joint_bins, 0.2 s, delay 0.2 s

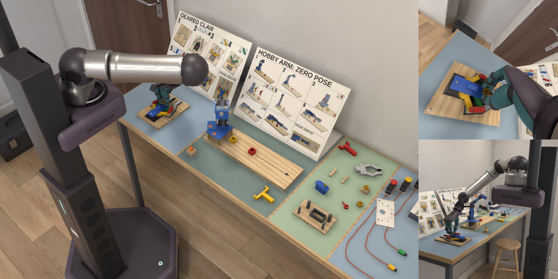R joints 51 91 51 105 -66 22 -53, 431 76 53, 0 -1 -100, 17 99 -1, 14, tips 15 32 124, 24 60 125, 6 61 125, -10 40 58, -21 40 52. Torso joints 863. Base. Camera -442 -1038 1248, 50 49 -72, 68 -74 -3

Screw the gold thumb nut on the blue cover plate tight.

89 109 88 141 192 71 128 0 128 129 128 128 128 128 128 128 128 127 129 127 128 128 128 128 128 128 128
